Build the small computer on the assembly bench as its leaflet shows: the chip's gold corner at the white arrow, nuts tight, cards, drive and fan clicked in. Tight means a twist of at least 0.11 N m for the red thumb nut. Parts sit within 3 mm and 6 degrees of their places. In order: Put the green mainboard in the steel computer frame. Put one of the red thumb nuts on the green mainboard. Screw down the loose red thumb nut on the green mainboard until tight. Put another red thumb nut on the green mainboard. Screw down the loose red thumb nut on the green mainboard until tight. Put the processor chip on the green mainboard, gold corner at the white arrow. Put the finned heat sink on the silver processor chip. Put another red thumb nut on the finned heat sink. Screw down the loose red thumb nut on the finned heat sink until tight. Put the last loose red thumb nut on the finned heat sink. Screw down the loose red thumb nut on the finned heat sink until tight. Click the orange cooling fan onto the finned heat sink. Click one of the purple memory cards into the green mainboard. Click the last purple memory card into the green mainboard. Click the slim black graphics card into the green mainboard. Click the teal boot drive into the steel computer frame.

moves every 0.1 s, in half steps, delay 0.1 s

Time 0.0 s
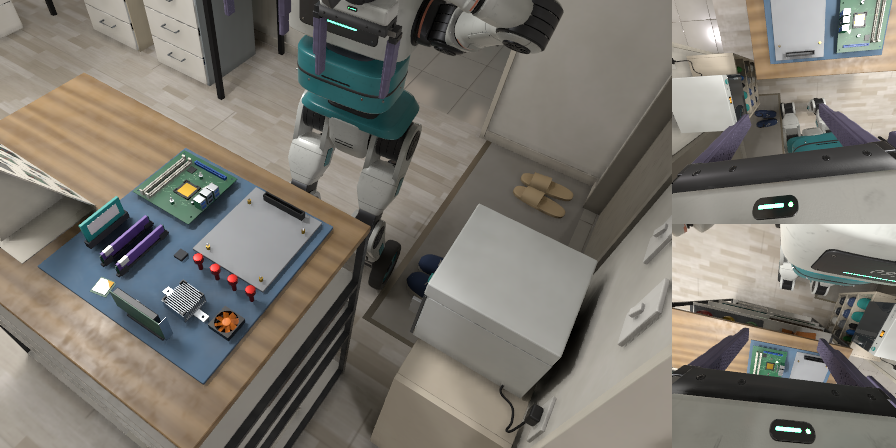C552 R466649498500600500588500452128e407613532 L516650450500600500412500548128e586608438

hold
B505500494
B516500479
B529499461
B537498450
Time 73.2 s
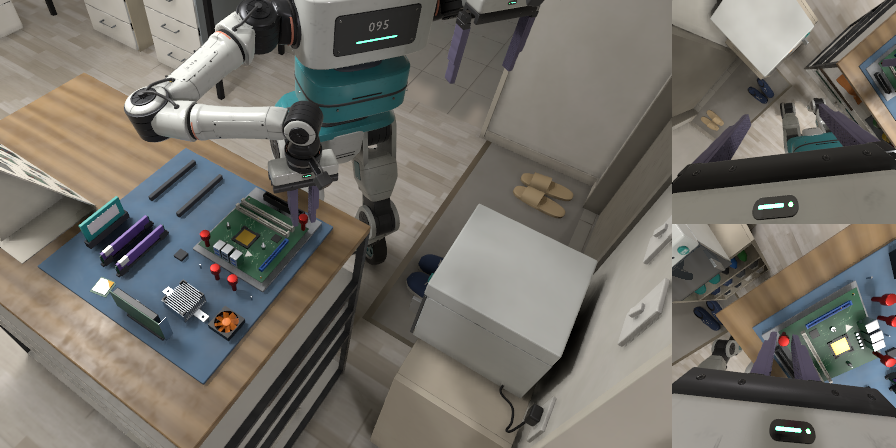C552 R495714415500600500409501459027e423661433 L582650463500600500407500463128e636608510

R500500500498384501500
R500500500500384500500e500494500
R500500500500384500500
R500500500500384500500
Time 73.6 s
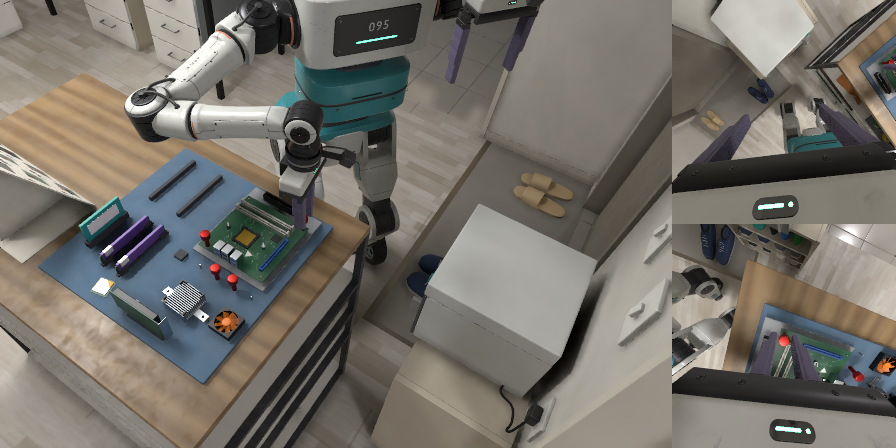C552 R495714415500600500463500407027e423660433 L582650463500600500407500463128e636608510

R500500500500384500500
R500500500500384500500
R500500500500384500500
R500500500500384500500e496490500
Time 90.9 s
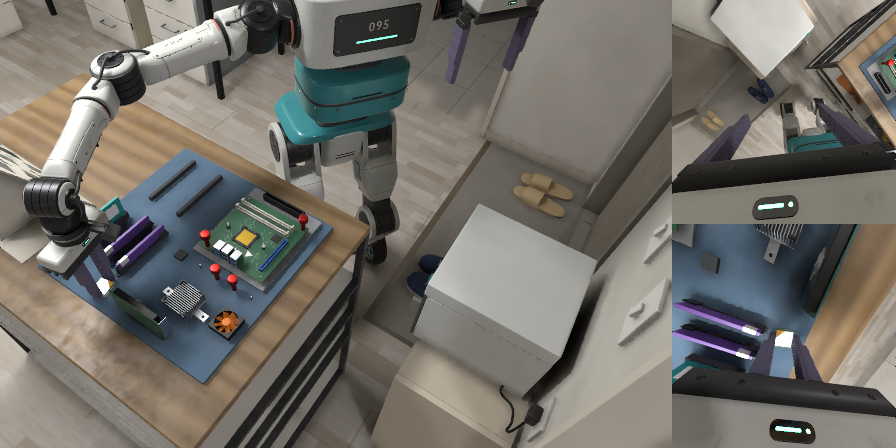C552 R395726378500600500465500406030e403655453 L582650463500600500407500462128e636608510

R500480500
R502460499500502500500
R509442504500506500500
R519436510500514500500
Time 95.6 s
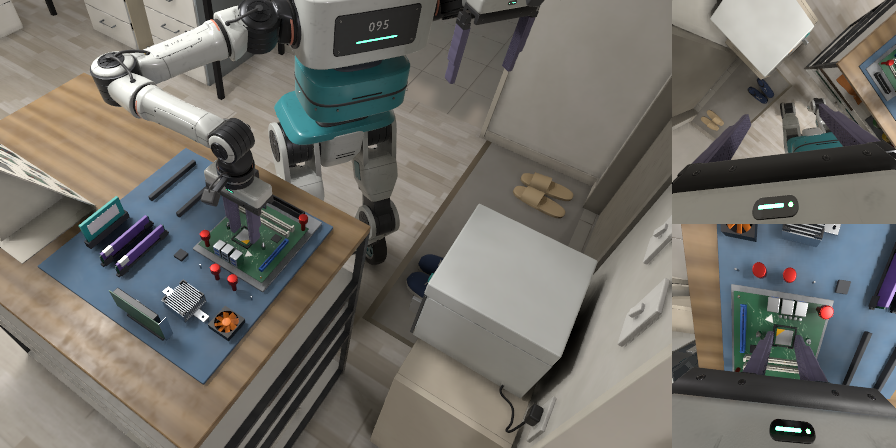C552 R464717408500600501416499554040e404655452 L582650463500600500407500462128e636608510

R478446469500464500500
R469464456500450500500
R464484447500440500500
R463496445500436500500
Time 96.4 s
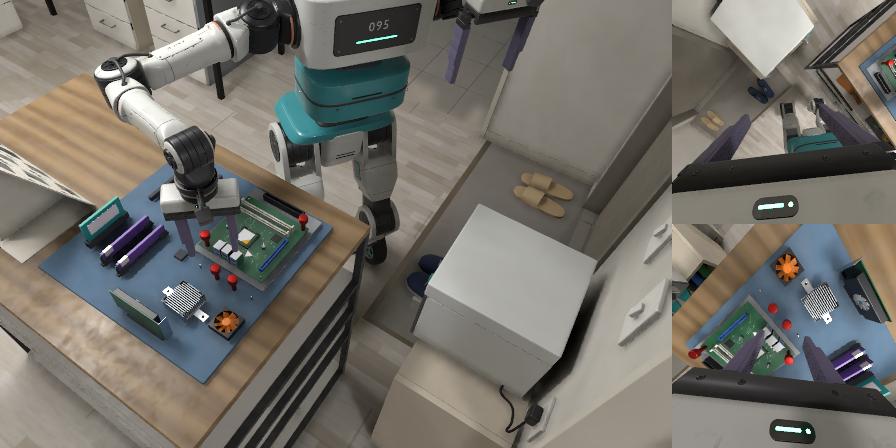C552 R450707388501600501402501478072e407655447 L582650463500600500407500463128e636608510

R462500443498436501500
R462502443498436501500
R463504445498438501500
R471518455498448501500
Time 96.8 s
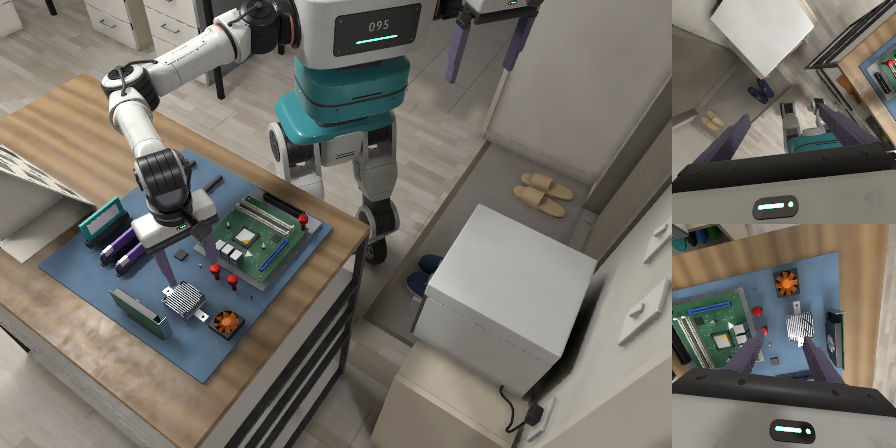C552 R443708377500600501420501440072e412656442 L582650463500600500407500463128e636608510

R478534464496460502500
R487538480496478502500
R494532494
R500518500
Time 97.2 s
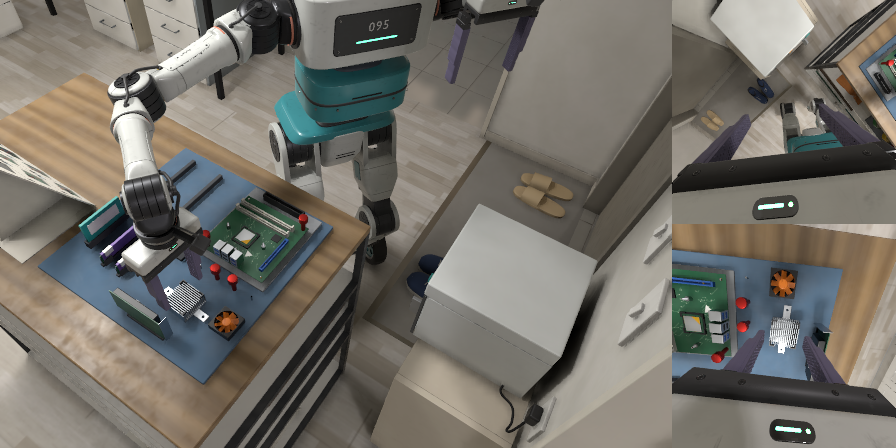C552 R438714369500600500442500418072e415657439 L582650463500600500407500463128e636608510

hold
hold
R500500500
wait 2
R500516500e498496501
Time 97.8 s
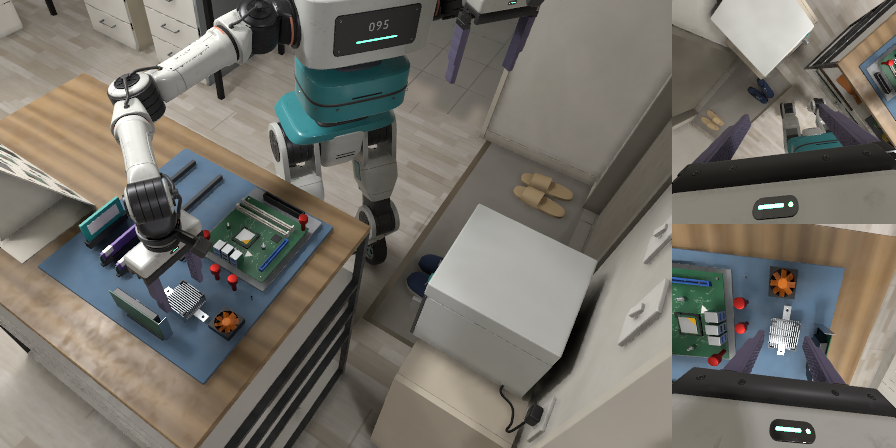C552 R438716369500600500442499419072e415658440 L582650463500600500407500462128e636608510

R499532498502500499500
R499536498
R500532500
R500516500
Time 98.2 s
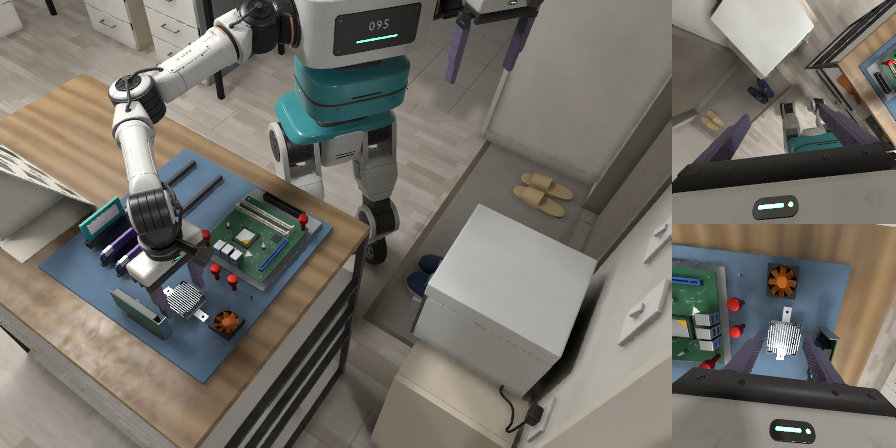C552 R438721369500600501442500419072e415658440 L582650463500600500407500463128e636608510

hold
R500500500
R500500500500500500460
R500500500500500500460
R500500500500500500460
R500500500500500500460
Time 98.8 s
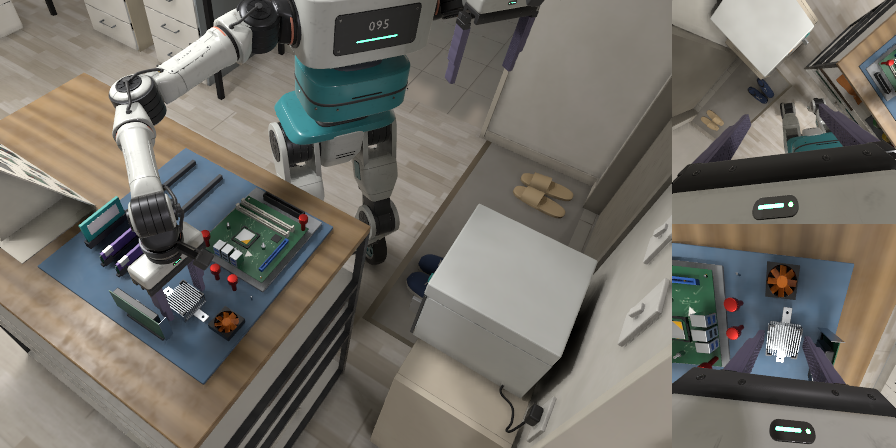C552 R438723369500600500442500419072e415659440 L582650463500600500407500462128e636608510

R500500500500500500490
R500500500500500500490
R500500500500500500490
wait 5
R500478500
R503454505
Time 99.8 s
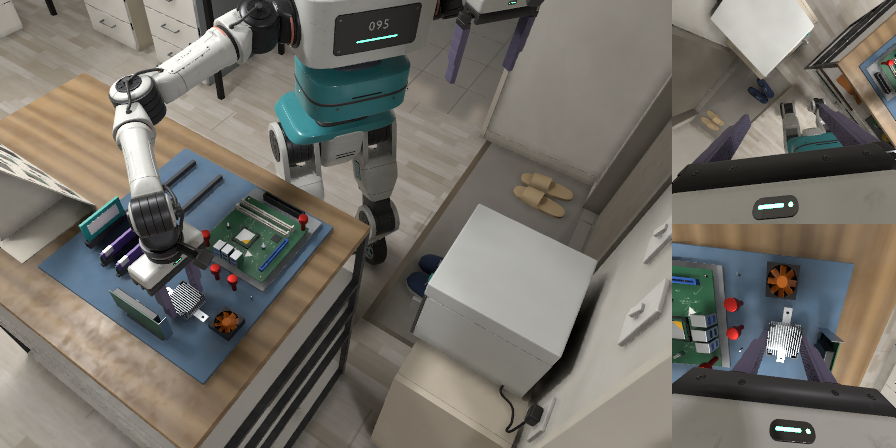C552 R438723369500600500442500419057e415659440 L582650463500600500407500462128e636608510

R517438527500498500500
R534438550
R547450570500498500500
R555464584502496499500
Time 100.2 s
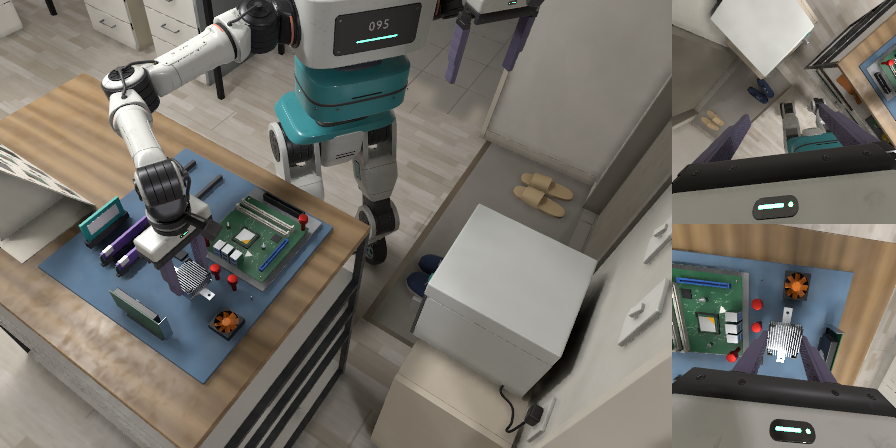C552 R442712374500600500443500418057e412656442 L582650463500600500407500462128e636608510

R560472588502496499500
R561472590
R561474590502498499500
R556482586502496499500
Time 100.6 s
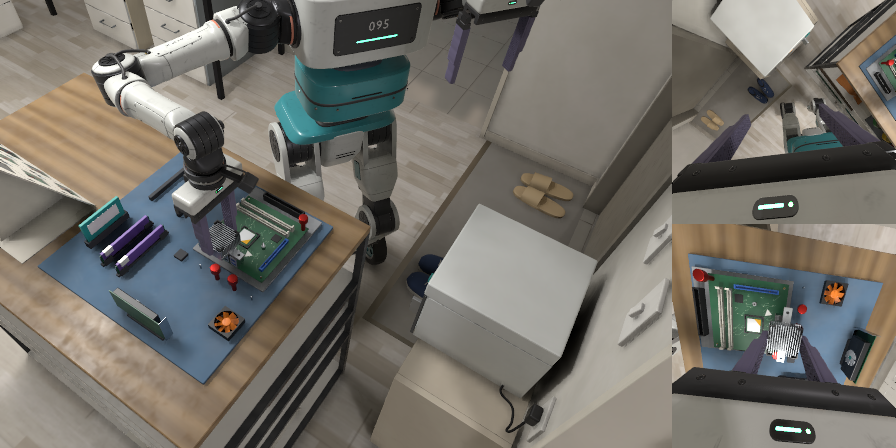C552 R456704395499600499445499417057e406653449 L582650463500600500407500462128e636608510

R545512565
R528544539
R512550518
R503536505
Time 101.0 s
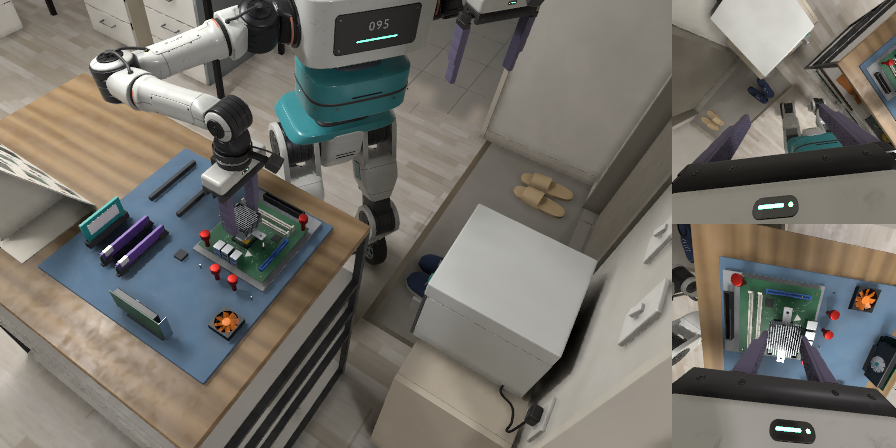C552 R464709407499600500446499416057e404653451 L582650463500600500407500463128e636608510

R500516500
R500504500
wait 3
R502502499
R502506499501500497500
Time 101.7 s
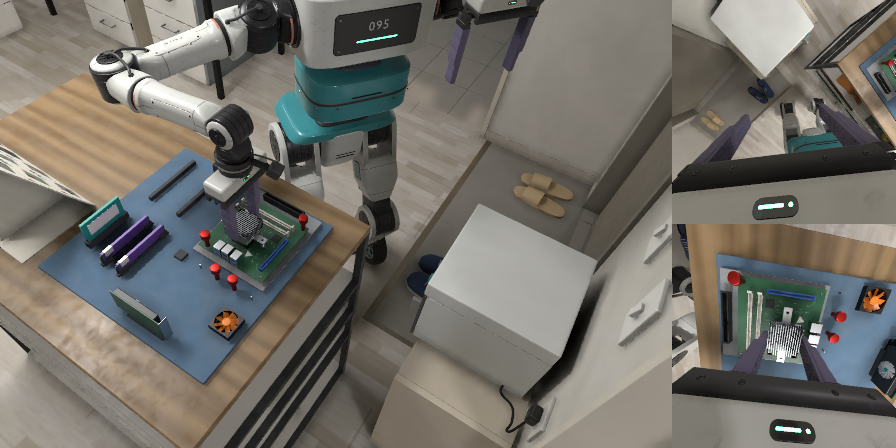C552 R464712408500600500446500416057e404654452 L582650463500600500407500463128e636608510

R502508499
R500508500
R500508500
R500508500
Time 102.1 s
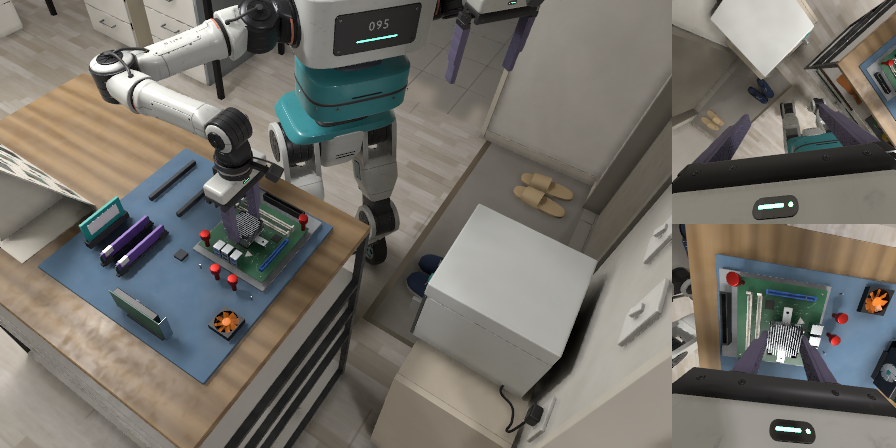C552 R464714407501600500446501416057e404654452 L582650463500600500407500462128e636608510

R500508500
R500508500
R500506500
hold
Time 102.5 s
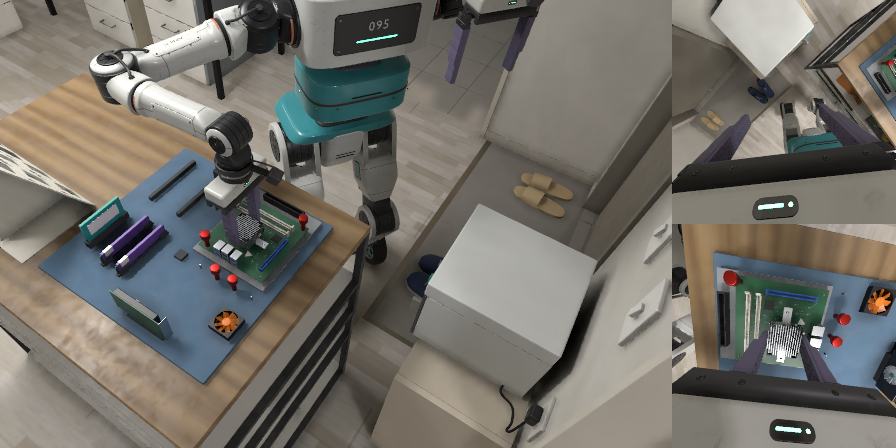C552 R464716407501600500446501416057e403654452 L582650463500600500407500462128e636608510

R500500500
hold
hold
R500500500500500500515
R500500500500500500509
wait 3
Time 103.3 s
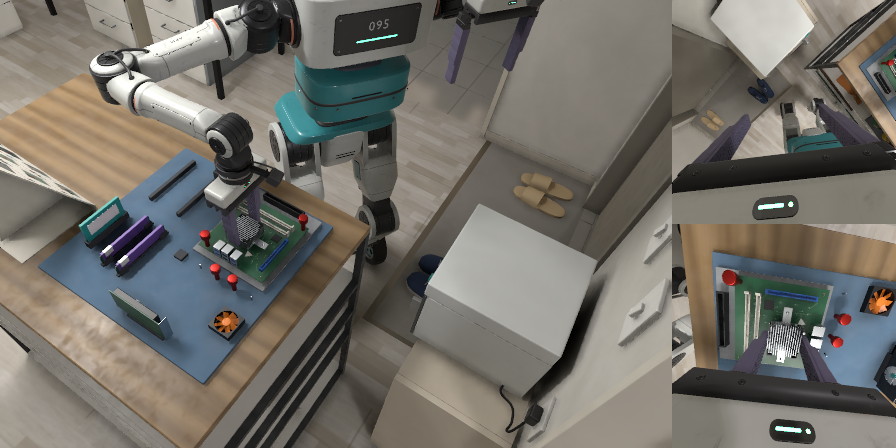C552 R464716407501600500446501416058e403654452 L582650463500600500407500462128e636608510

hold
hold
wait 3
R500480500
R499458498500498500466
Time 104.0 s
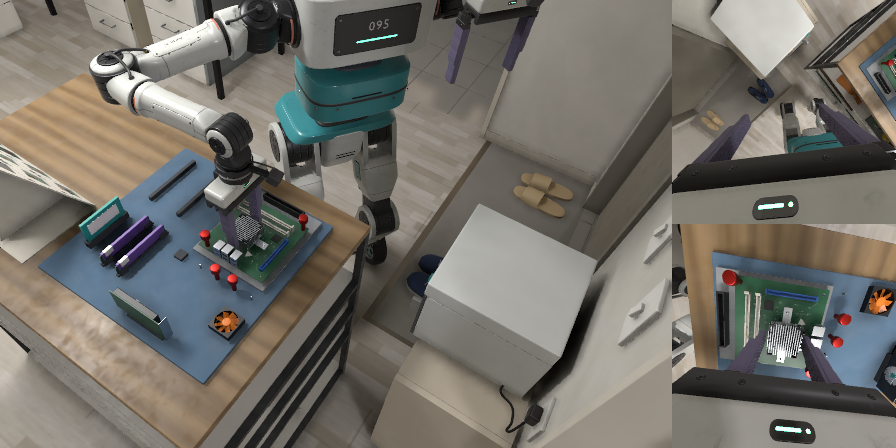C552 R464716407501600500446501416066e403654452 L582650463500600500407500463128e636608510

R494454489500482500500
R488464479500464500500
R483480468500450500500
R480494463498442501500
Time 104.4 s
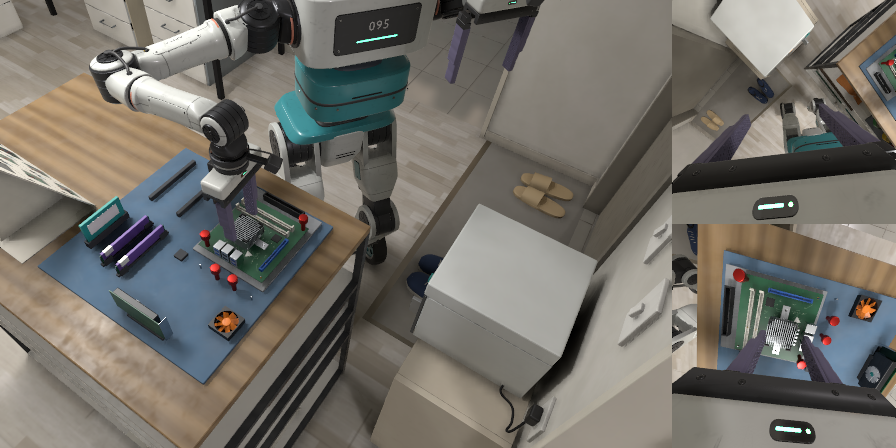C552 R463707405501600500458501409058e404653451 L582650463500600500407500462128e636608510

R479500461498438501500
R479500461498438501500
R479502461498438501500
R479502461498436501500e508496489
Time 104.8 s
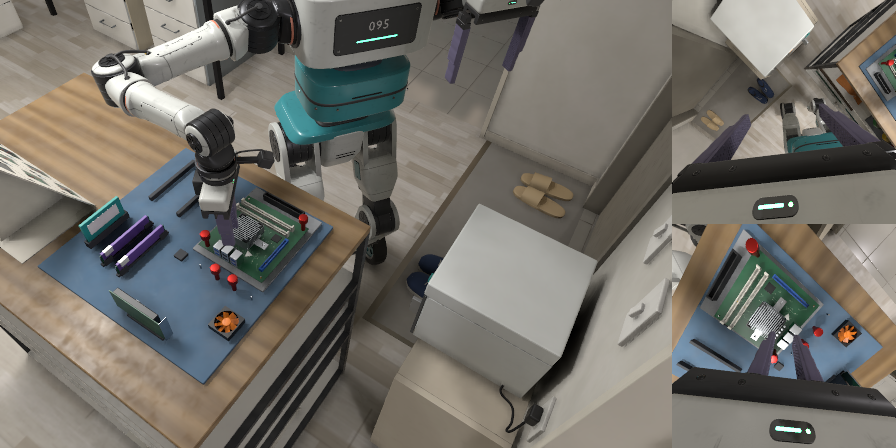C552 R458707397501600500503500400032e406654449 L582650463500600500407500463128e636608510

R479500461499436503500
R479502461499438503500
R482514467498446501500
R483526473498456501500
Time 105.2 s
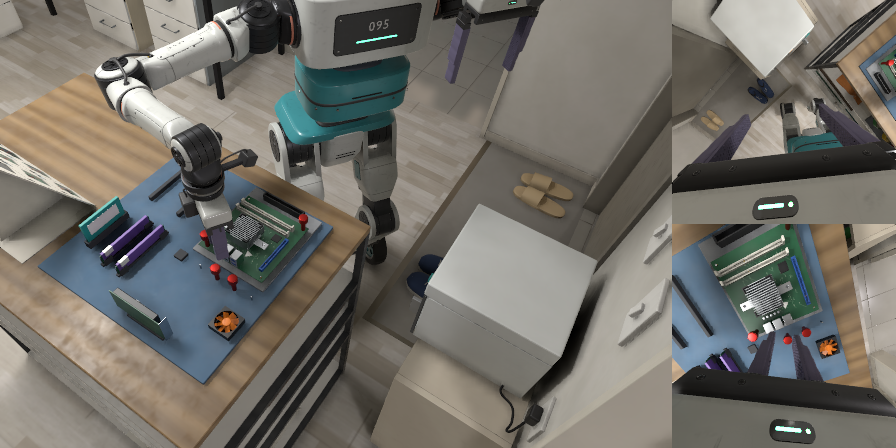C552 R454707388500600500549500413032e408654446 L582650463500600500407500462128e636608510

R490532485500474500500
R498530496
R500518500
R500506500498500501500
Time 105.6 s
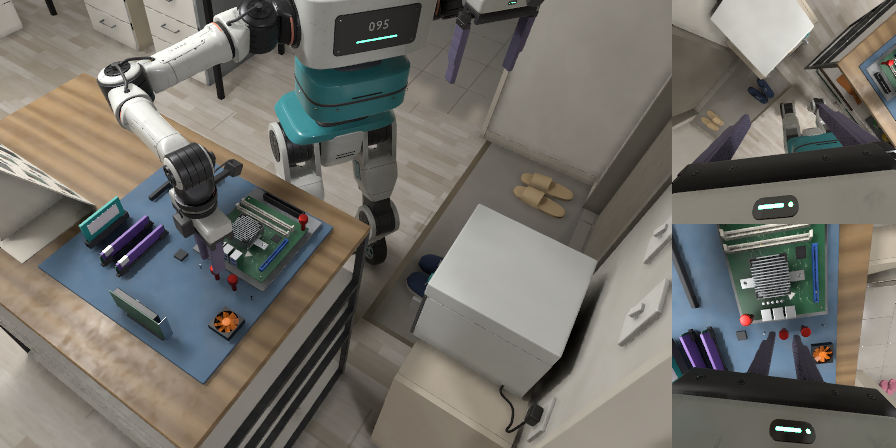C552 R451712385500600501566500425032e409656446 L582650463500600500407500463128e636608510

hold
hold
hold
R500512500
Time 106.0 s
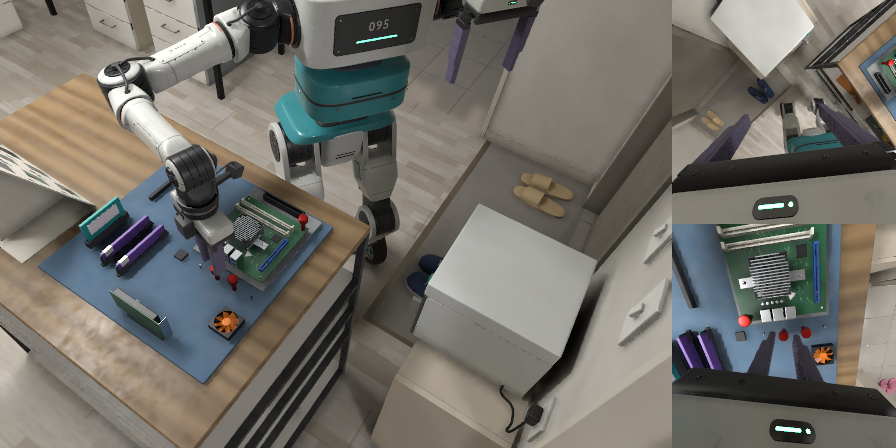C552 R451714385500600500566500425032e409656446 L582650463500600500407500462128e636608510

R500524500
R500528500
R500522500
R501514502
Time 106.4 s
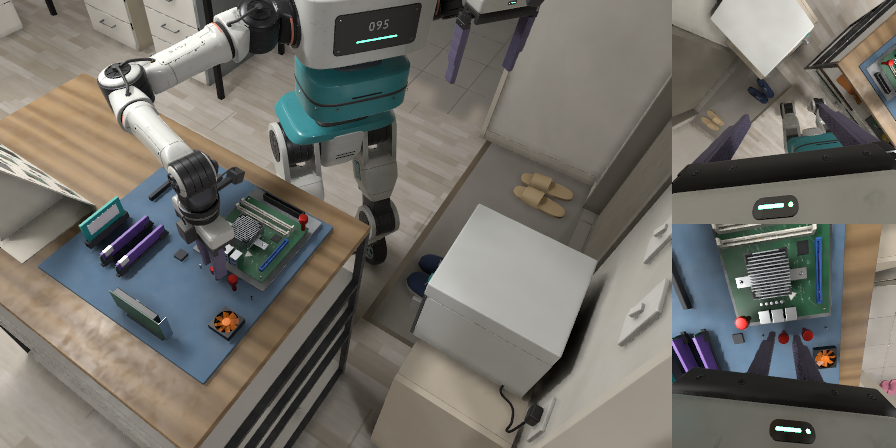C552 R451718385500600500566500425032e408657446 L582650463500600500407500463128e636608510

hold
R500500500
R499498498500502500468
hold
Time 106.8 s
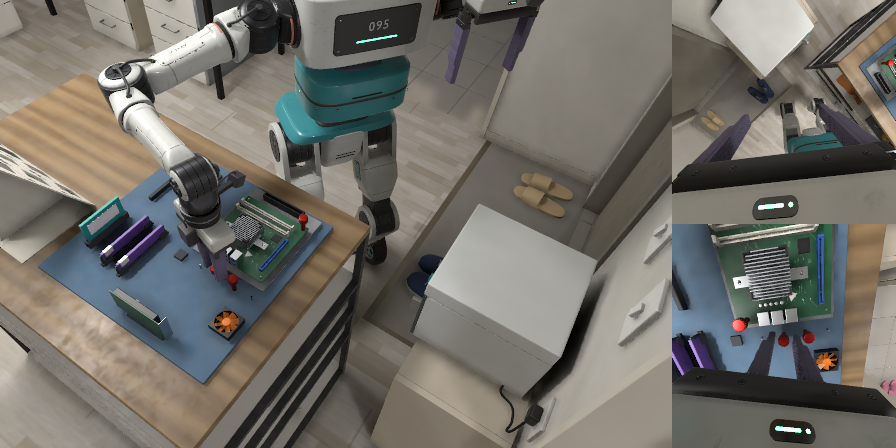C552 R452720385500600500566500425032e408657446 L582650463500600500407500463128e636608510

R500500500
hold
hold
hold
R500480500
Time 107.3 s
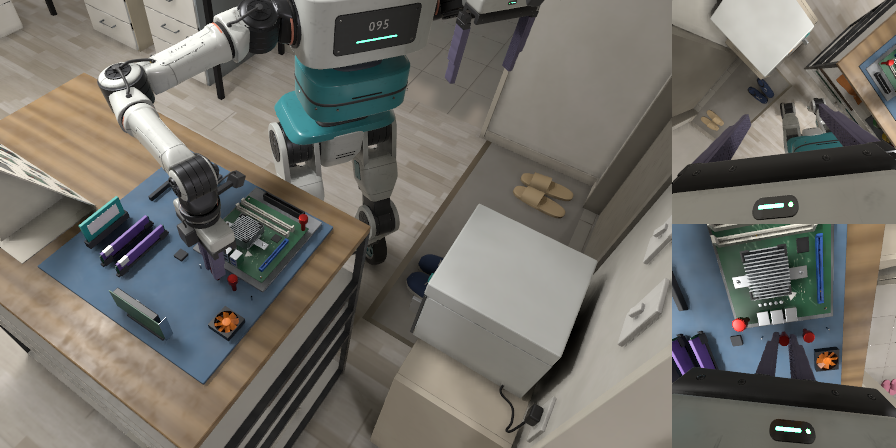C552 R451720385500600500565500424018e408657446 L582650463500600500407500463128e636608510

R501458502500498500500
R500438509500490500500
R503430521500476500500
R503440544501450502500
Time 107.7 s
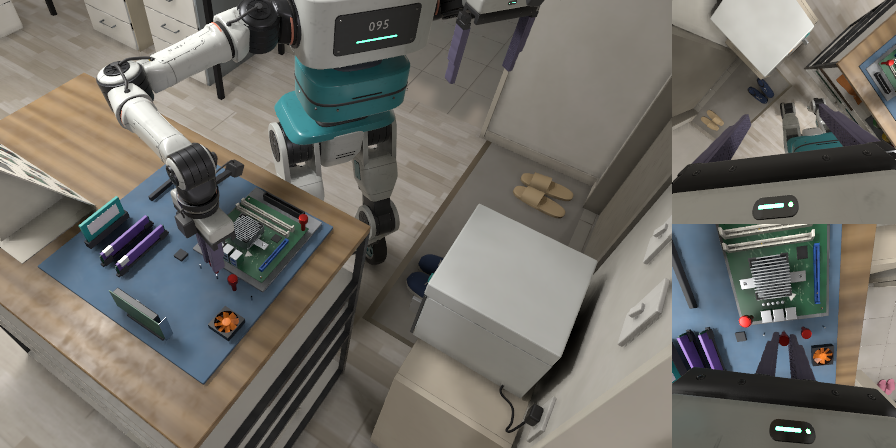C552 R452712385500600499568499426018e408655446 L582650463500600500407500462128e636608510

R504458566501426502500
R506474577502414499500
R507482579502412499500
R507488576503414501500
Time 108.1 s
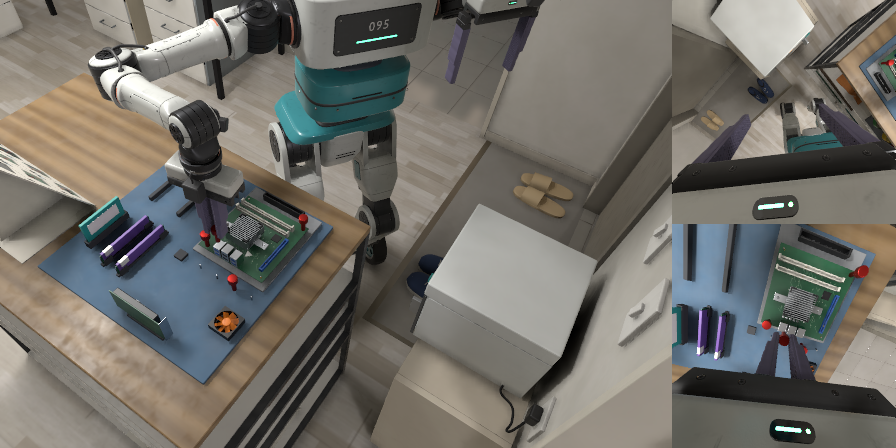C552 R453701398500600499595500468018e403652453 L582650463500600500407500462128e636608510

R506496570503422501500
R505518550503444501500
R502538529502468499500
R502540512502484499500
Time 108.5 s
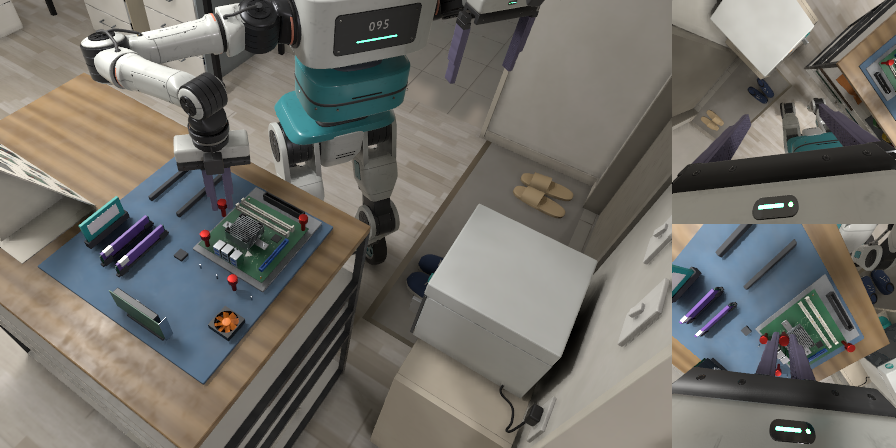C552 R454700411500600499598501520018e398649461 L582650463500600500407500463128e636608510

R502528504
R500514500
hold
R500500500
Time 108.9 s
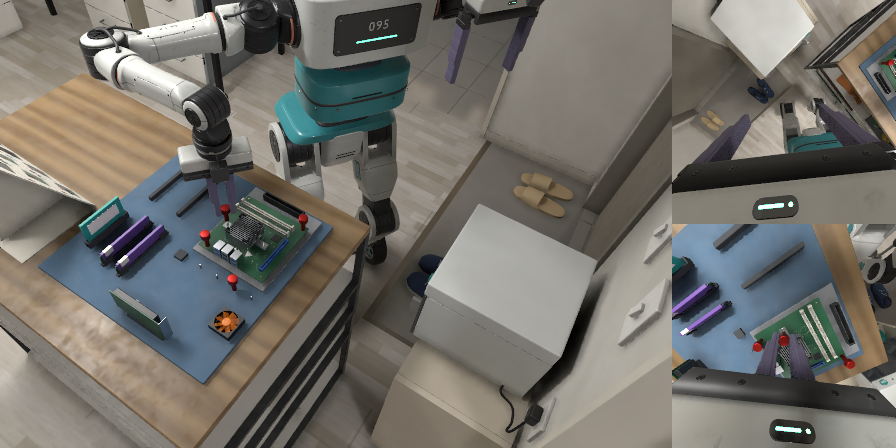C552 R454708414500600500595500530018e397649463 L582650463500600500407500463128e636608510

hold
hold
R502502499500502500500
R502506499
R502510499
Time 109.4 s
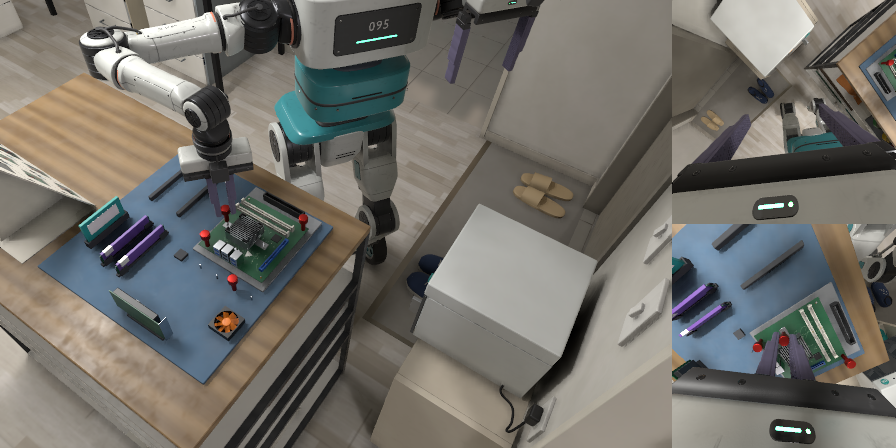C552 R454708414500600500596500529018e397649463 L582650463500600500407500463128e636608510

R500510500
R500510500
R500510500
hold
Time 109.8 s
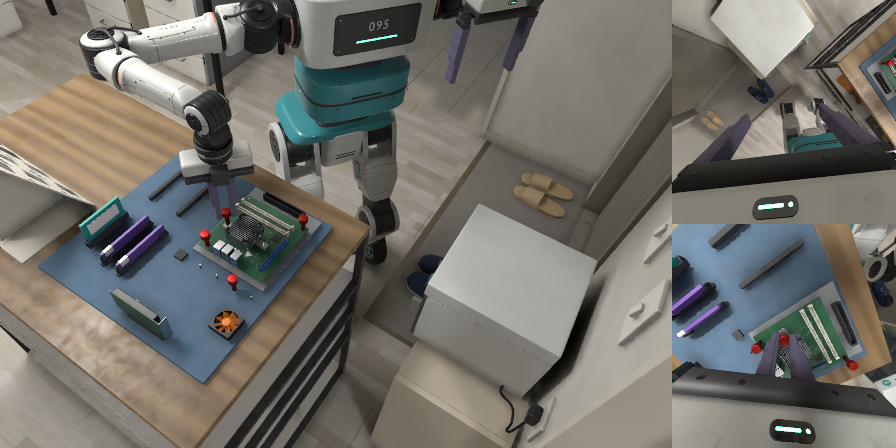C552 R454710414500600500596500529018e397649463 L582650463500600500407500462128e636608510

R500502500
R500502500
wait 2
R500502500500548500500
R500502500500594500500
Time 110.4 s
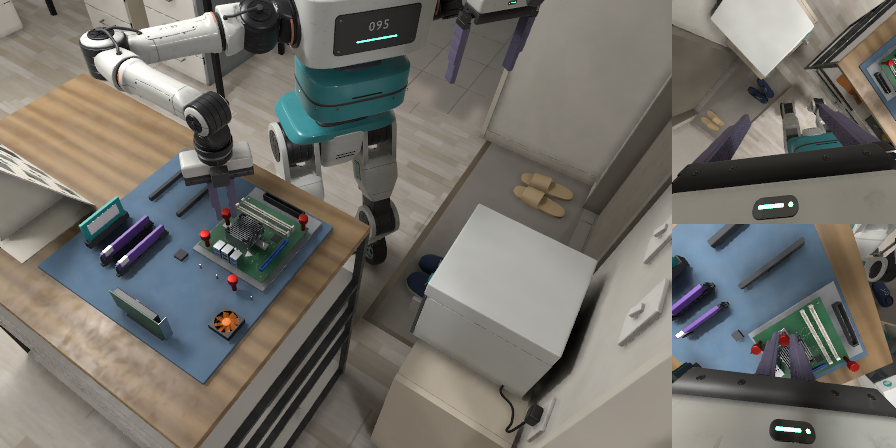C552 R454711414500600500596500529018e397649463 L582650463500600500407500462128e636608510

R500502500500608500500
R500502500500608500500
R500502500500610500500
R502502499500610500500
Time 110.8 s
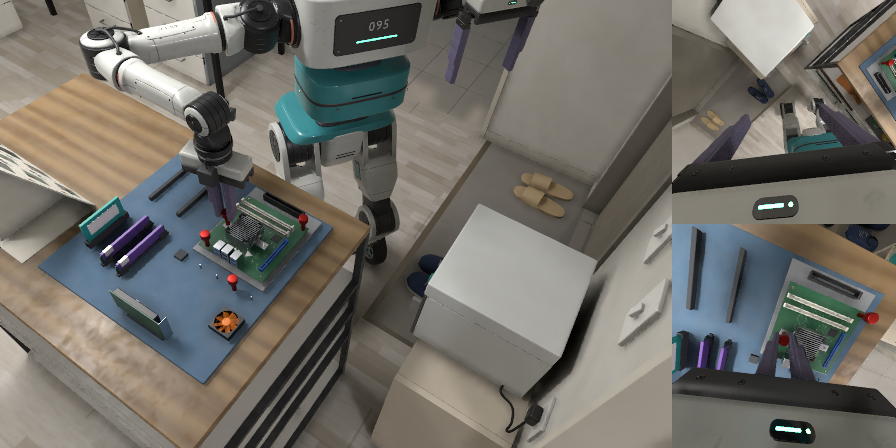C552 R454711414500600500594500465018e397649463 L582650463500600500407500463128e636608510

R502502499500608500500
R502502499500608500500
R502502499500608500500
R502502499500610500500
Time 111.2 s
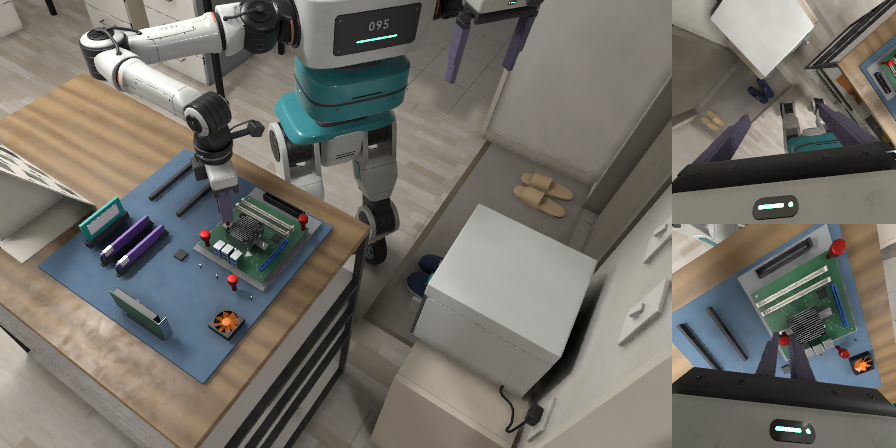C552 R454711414500600500528500404018e397649463 L582650463500600500407500463128e636608510

R502502499499610498500
R502502499499608498500
R502502499500608500500
R502502499500608500500
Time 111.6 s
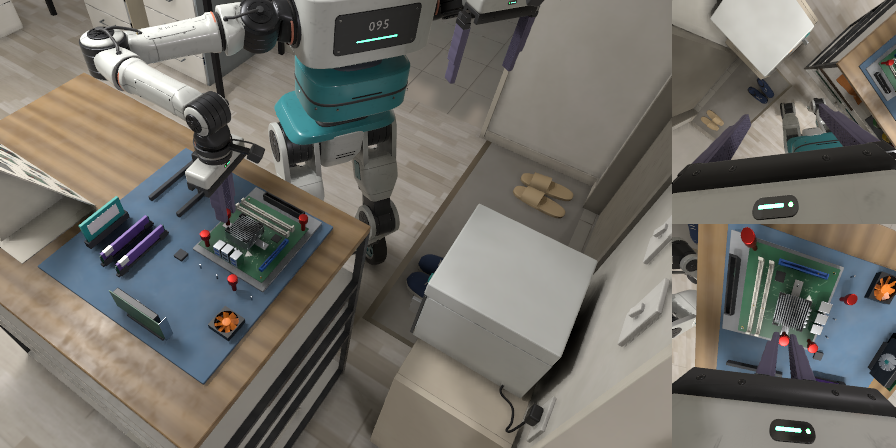C552 R454711414500600500448500415018e397649463 L582650463500600500407500462128e636608510

R502500499499608498500
R501500497499610498500
R501500497500610500500
R501500497500608500500
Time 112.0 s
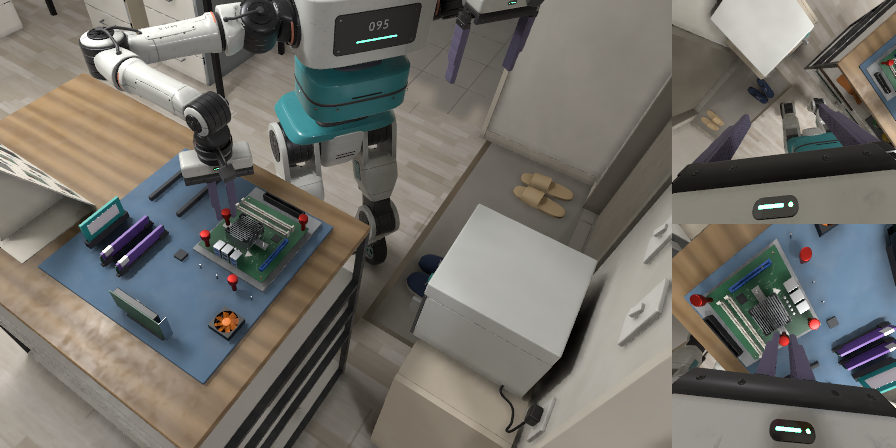C552 R454711414500600500402500481018e397649463 L582650463500600500407500462128e636608510

R501500497498608501500
R501500497498610501500
R501500497499610498500
R499500498500608500500
